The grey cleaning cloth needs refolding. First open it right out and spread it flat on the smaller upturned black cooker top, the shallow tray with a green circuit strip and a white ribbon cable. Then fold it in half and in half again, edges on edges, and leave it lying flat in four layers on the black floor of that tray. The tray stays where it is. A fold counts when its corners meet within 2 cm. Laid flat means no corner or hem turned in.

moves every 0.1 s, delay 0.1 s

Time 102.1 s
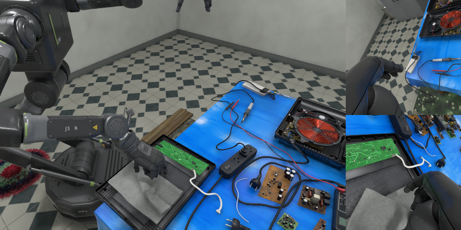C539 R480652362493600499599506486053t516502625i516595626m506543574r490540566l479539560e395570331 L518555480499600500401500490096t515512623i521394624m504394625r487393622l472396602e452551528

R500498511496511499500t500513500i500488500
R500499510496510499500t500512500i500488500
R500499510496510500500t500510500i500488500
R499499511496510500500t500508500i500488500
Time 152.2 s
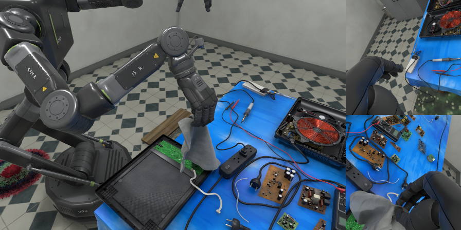C539 R516603372493600506578510438002t517541622i521558625m503558625r488553622l472555609e435584355 L518555480499600500401500490096t515512623i521394624m504394625r487393622l472396602e452551528

R470525490
R469526490
R470525490500500500500
R477519493
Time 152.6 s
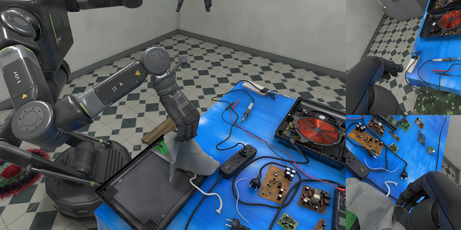C539 R505614368493600506578509438002t517541622i521558625m503558625r488553622l472555609e422586347 L518555480499600500401499490096t515512623i521394624m504394625r487393622l472396602e451551528

R487509496
hold
hold
hold
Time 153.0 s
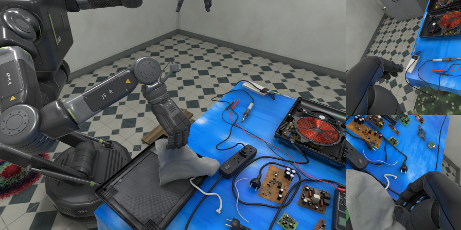C539 R500618366493600506578509438002t517541622i521558625m503558625r488553622l472555609e416586343 L518555480499600500401500490096t515512623i521394624m504394625r487393622l472396602e452551528

hold
hold
hold
hold
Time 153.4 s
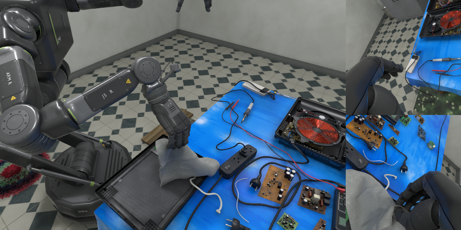C539 R500618366493600506578509438002t517541622i521558625m503558625r488553622l472555609e416586343 L518555480499600500401499490096t515512623i521394624m504394625r487393622l472396602e452551528

hold
hold
hold
hold
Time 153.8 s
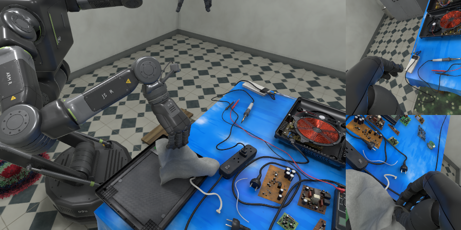C539 R500618366493600506578509438002t517541622i521558625m503558625r488553622l472555609e416586343 L518555480499600500401500490096t515512623i521394624m504394625r487393622l472396602e451551528

hold
hold
hold
hold
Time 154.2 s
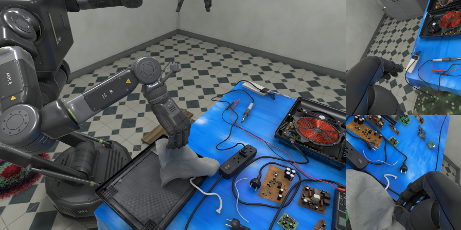C539 R500618366493600506578509438002t517541622i521558625m503558625r488553622l472555609e416586343 L518555480499600500401500490096t515512623i521394624m504394625r487393622l472396602e451551528

R498499501
R490505500
R481511499499500499500
R475516498
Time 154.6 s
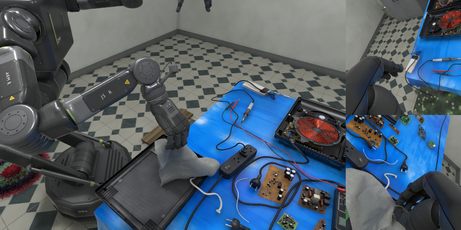C539 R498619366493600506578509438002t517541622i521558625m503558625r488553622l472555609e415586342 L518555480499600500401499490096t515512623i521394624m504394625r487393622l472396602e451551528

R474517498
R474517498
R475516499
R474517498500501500500
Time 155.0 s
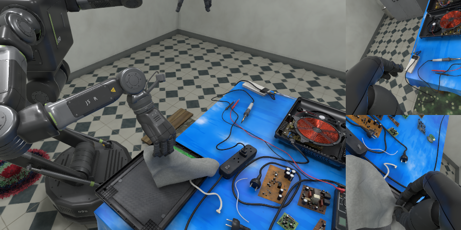C539 R489626365494600505578508438002t517541622i521558625m503558625r488553622l472555609e406583337 L518555480499600500401500490096t515512623i521394624m504394625r487393622l472396602e451551528

R475516498
R474516498e483475489
R476515499499500500500e487474490
R483510499e492481494
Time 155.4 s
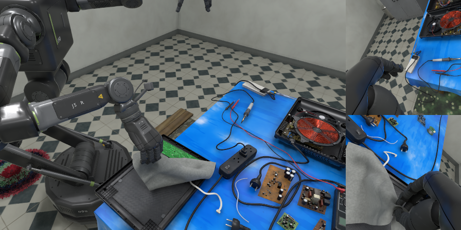C539 R480632364494600505577507437002t517541622i521558625m503558625r488553622l472555609e398576333 L518555480499600500401499490096t515512623i521394624m504394625r487393622l472396602e452551528

hold
hold
hold
hold
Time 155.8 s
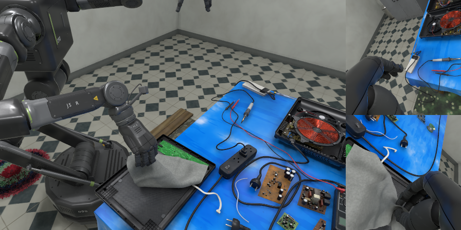C539 R477635364494600504577507437002t517541622i521558625m503558625r488553622l472555609e396571332 L518555480499600500401499490096t515512623i521394624m504394625r487393622l472396602e451551528

hold
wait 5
R503487498
R506476496
R509467493
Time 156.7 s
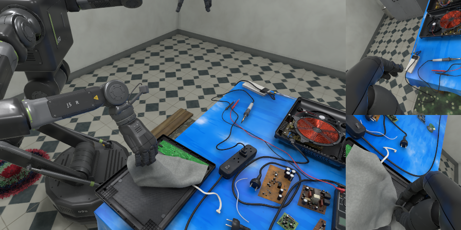C539 R478632363494600504577507437002t517541622i521558625m503558625r488553622l472555609e396571332 L518555480499600500401499490096t515512623i521394624m504394625r487393622l472396602e451551528

R509467493501500500500
R508469491
R507472488501499500500
R504477484
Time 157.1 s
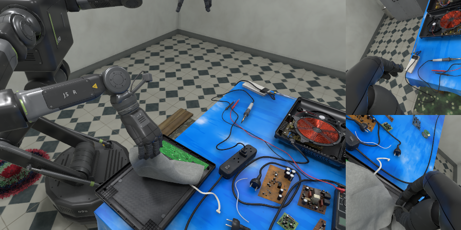C539 R481621360494600505577508437002t517541622i521558625m503558625r488553622l472555609e397567331 L518555480499600500401500490096t515512623i521394624m504394625r487393622l472396602e451551528

R502482481
R499488477
R498492474
R497493473
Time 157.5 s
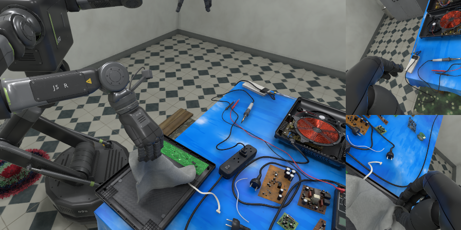C539 R482615352494600505578508438002t517541622i521558625m503558625r488553622l472555609e395557330 L518555480499600500401500490096t515512623i521394624m504394625r487393622l472396602e452551528

R497493474
R498494482
hold
hold
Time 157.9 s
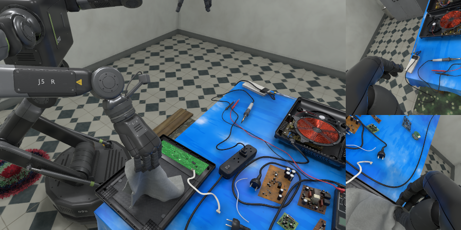C539 R481614343494600505578508438002t517541622i521558625m503558625r488553622l472555609e392544330 L518555480499600500401500490096t515512623i521394624m504394625r487393622l472396602e451551528

hold
hold
hold
hold
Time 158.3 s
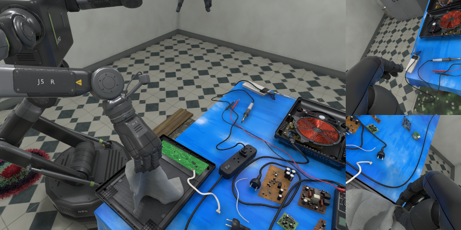C539 R481614343494600505578508438002t517541622i521558625m503558625r488553622l472555609e392543330 L518555480499600500401499490096t515512623i521394624m504394625r487393622l472396602e451551528

R498499502
hold
hold
hold
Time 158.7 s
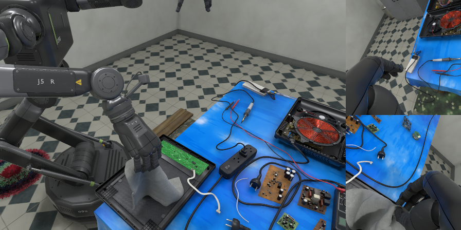C539 R481614343494600505578508438002t517541622i521558625m503558625r488553622l472555609e392543330 L518555480499600500401500490096t515512623i521394624m504394625r487393622l472396602e451551528

hold
hold
hold
hold
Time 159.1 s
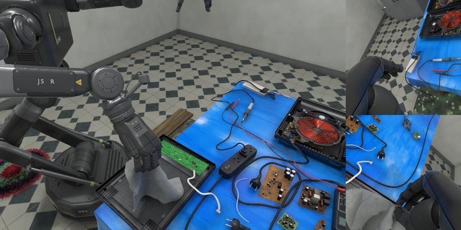C539 R481614343494600505578508438002t517541622i521558625m503558625r488553622l472555609e392543330 L518555480499600500401500490096t515512623i521394624m504394625r487393622l472396602e451551528

hold
hold
R499498501
hold
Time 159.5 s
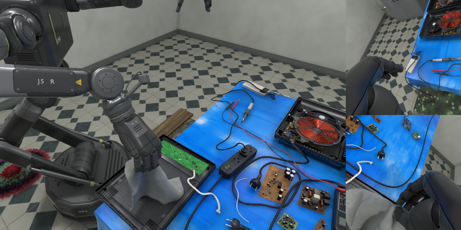C539 R481614343494600505578508438002t517541622i521558625m503558625r488553622l472555609e392543330 L518555480499600500401500490096t515512623i521394624m504394625r487393622l472396602e451551528

hold
hold
hold
hold
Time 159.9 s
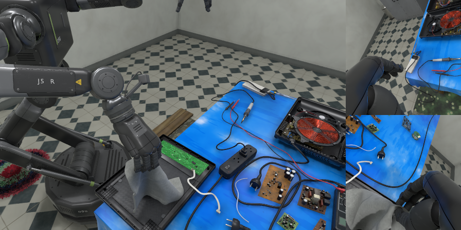C539 R481614343494600505578508438002t517541622i521558625m503558625r488553622l472555609e392543330 L518555480499600500401500490096t515512623i521394624m504394625r487393622l472396602e451551528

hold
hold
hold
hold
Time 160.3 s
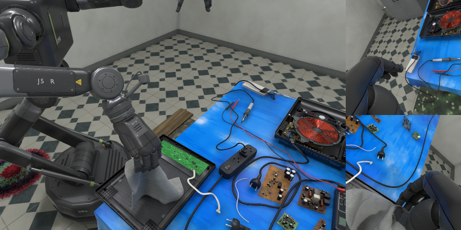C539 R481614343494600505578508438002t517541622i521558625m503558625r488553622l472555609e392543330 L518555480499600500401500490096t515512623i521394624m504394625r487393622l472396602e451551528

hold
hold
hold
hold
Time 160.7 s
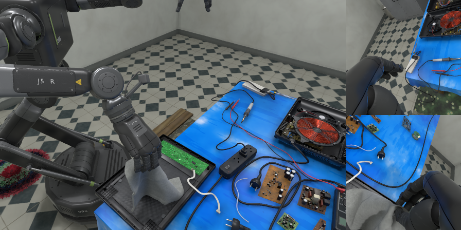C539 R481614343494600505578508438002t517541622i521558625m503558625r488553622l472555609e392543330 L518555480499600500401500490096t515512623i521394624m504394625r487393622l472396602e452551528

hold
hold
hold
hold
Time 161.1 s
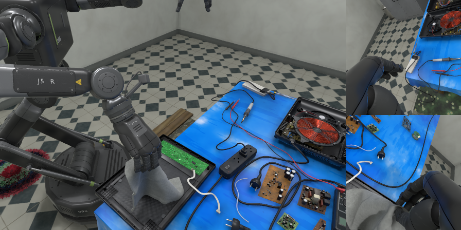C539 R481614343494600505578508438002t517541622i521558625m503558625r488553622l472555609e392543330 L518555480499600500401500490096t515512623i521394624m504394625r487393622l472396602e452551528

hold
hold
hold
hold
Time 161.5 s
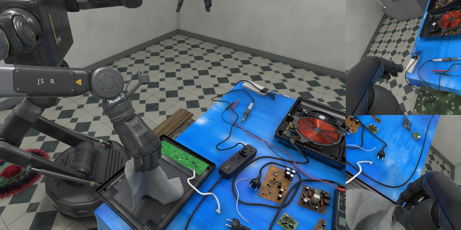C539 R481614343494600505578508438002t517541622i521558625m503558625r488553622l472555609e392543330 L518555480499600500401500490096t515512623i521394624m504394625r487393622l472396602e451551528

hold
hold
hold
hold
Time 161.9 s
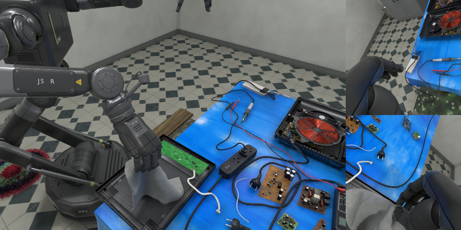C539 R481614343494600505578508438002t517541622i521558625m503558625r488553622l472555609e392543330 L518555480499600500401500490096t515512623i521394624m504394625r487393622l472396602e452551528

hold
hold
hold
hold
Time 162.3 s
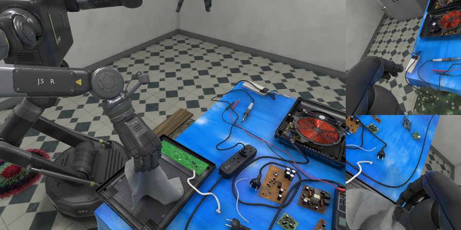C539 R481614343494600505578508438002t517541622i521558625m503558625r488553622l472555609e392543330 L518555480499600500401500490096t515512623i521394624m504394625r487393622l472396602e452551528

hold
hold
hold
R499497501 L499501501
Re500499501 L499504501e502511495
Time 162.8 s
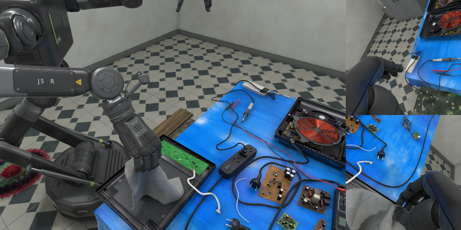C539 R481614343494600505578508438002t517541622i521558625m503558625r488553622l472555609e392543330 L518555480499600500401500490096t515512623i521394624m504394625r487393622l472396602e452551528

Re500499502 L499509501e504519493
Re500499503 L499514501e505525492
R499497501e499498504 L500516501e505526493
Re498498505 L499518501e506528493
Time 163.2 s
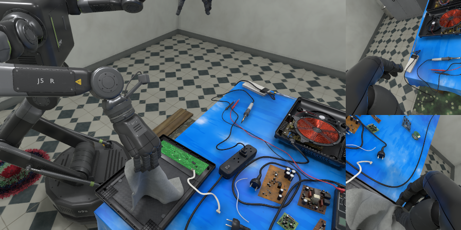C539 R481614343494600505578508438002t517541622i521558625m503558625r488553622l472555609e392543331 L518559480499600500401499490096t515512623i521394624m504394625r487393622l472396602e453557527

Re498500506 L499521501e507531493
Re498501507 L499522501e508532494
Re497503507 L499522501e508532494
Re497504508 L499521501e508531494
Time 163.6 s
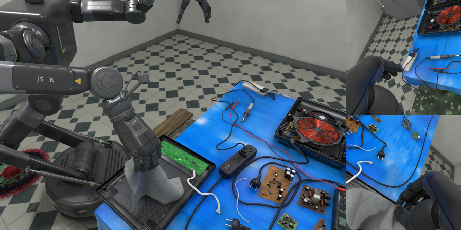C539 R481613343494600505578508438002t517541622i521558625m503558625r488553622l472555609e391543333 L518567480500600500401500490096t515512623i521394624m504394625r487393622l472396602e455568525

R499498501e497505507 L498519501e508529493
R499499501e498506507 L498517501e508526493
Re498506506 L498513501e507522493
Re499506504 L498510501e505517495
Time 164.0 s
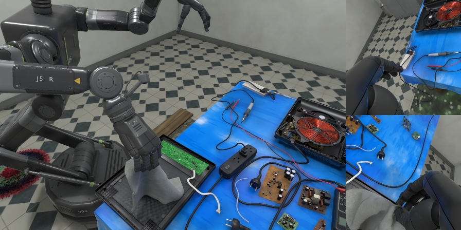C539 R481613343494600505578508438002t517541622i521558625m503558625r488553622l472555609e390544336 L518575480499600500401499490096t515512623i521394624m504394625r487393622l472396602e458580523

R499499501 L497505501e504509498
Le502502501
L498499501
hold
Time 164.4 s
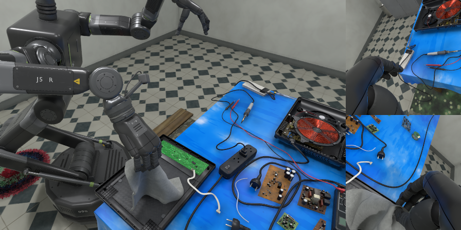C539 R481614343494600505578508438002t517541622i521558625m503558625r488553622l472555609e389546337 L518578480500600500401500490096t515512623i521394624m504394625r487393622l472396602e460584522

hold
hold
hold
hold
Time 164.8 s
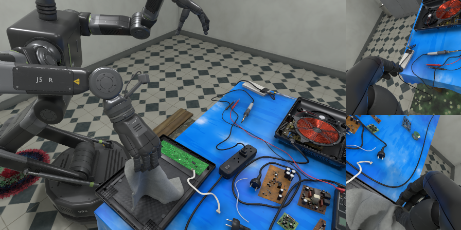C539 R481614343494600505578508438002t517541622i521558625m503558625r488553622l472555609e389546337 L518577480500600500401500490096t515512623i521394624m504394625r487393622l472396602e460584522

hold
hold
hold
hold
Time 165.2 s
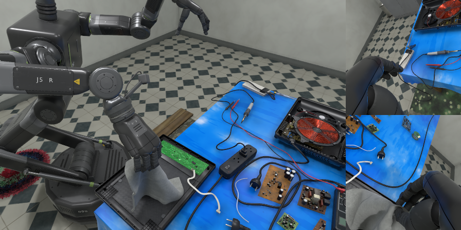C539 R481614343494600505578508438002t517541622i521558625m503558625r488553622l472555609e389546337 L518577480499600500401500490096t515512623i521394624m504394625r487393622l472396602e460584522

hold
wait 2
R499486504500503501500 L491506492494500497500t500498501i500502501m500502500r500502500l500501501e499510507
R500474507500505501500 L483512484488501495500t500493501i500507501m500508500r500508500l500505503e498519514
R501465510500506500500 L477518478484501494500t500489501i500511501m500512500r500512500l500508504e497526519
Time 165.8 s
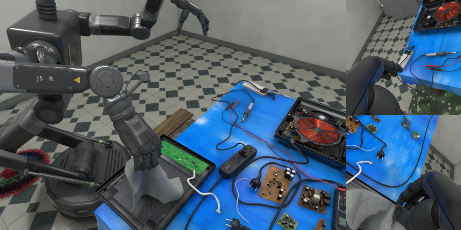C539 R481611344493600506576509436002t517541622i521558625m503558625r488553622l472555609e389546337 L517579478502600496401501490096t515511623i521396625m504395625r488394622l472396603e460585523

R501467513500506500500 L477517478483501495500t500488500i500513500m500512500r500512500l500508504e496524520
R501471515500508500500 L477518476483501495500t500488500i500511500m500512500r500512500l501508504e495522520
R502476518500510501500 L477517476483502495500t500488500i500511500m500512500r500512500l501507503e494520520
R503480521500511500500 L477519477483502495500t500494500i500503500m500502500r500507500l501508502e493520521
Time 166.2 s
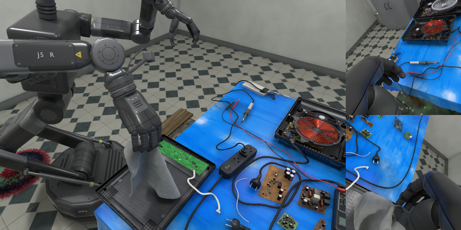C539 R482600349494600506570509429002t517541622i521558625m503558625r488553622l472555609e391541340 L509585468509596475401507490070t515496624i521411625m504410625r488410622l472407608e458594531

R504483524500511500500 L477519478483502495500t500483499i500509500m500504500r500505500l500507501e492518521
R504485526500512500500 L477519477483501495500t500497500i500503500m500503500l500503500e492516521
R504487527500512500500 L477518477483501495500t500490500i500506500m500505500l499502500e492513520
R504489527500512500500 L477519477483501495500t500505500i500499500m500502500e492516516
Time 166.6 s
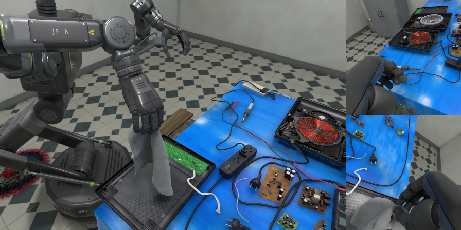C539 R484594357494600507558509419001t517542622i521558625m503557625r488553622l472555609e397533345 L500593458515588455401512490052t515484624i521419626m504416625r488417622l473414609e455601539

R504490527501512500500 L478518477483502495500e490525509
R504491527501512500500e520485518 L477519476483502495500e487534501
R504493526500512500500e522492513 L478519476483502494500
R504495526500512500500e524497510 L477520475483501494500
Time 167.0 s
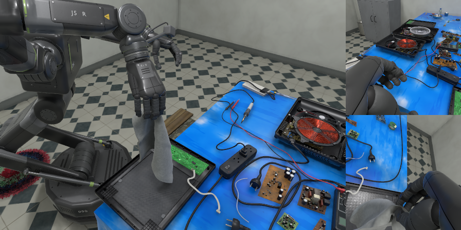C539 R486591367496600508545509411001t517542622i521558625m503557625r488553622l472555609e404525353 L492599449519575437402516489055t515488624i521418626m504417625r488417622l472416609e452609543

R504497525500512500500e524499509 L478520476483501494500
R505497526500512500500e524500510 L478519476484501495500
R505498526500512500500e525500511 L477519476483502494500
R504498527500511500500e525501512 L478519476483502494500
